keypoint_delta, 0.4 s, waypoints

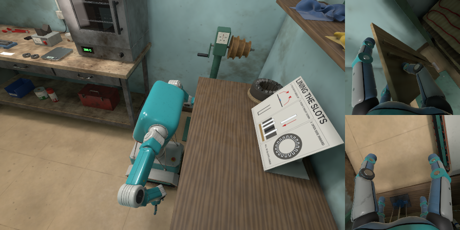R -97 1247 392, -25 97 6, 93 22 28, 126, tips 0 -73 123, 72 0 123, 0 72 123, -72 0 123. L 585 1066 1123, 79 61 -2, -10 9 -99, 3, tips 0 5 122, 75 0 122, 0 -12 122, -88 0 115. Base. Camera 1605, 2 71 71, 100 -3 0

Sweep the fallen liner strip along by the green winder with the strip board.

R500500500500500500500500500t500500500i500500500m500500500r500500500 L492486501502498505501499496t500477482i500500500m500534470r504500503 B500500500
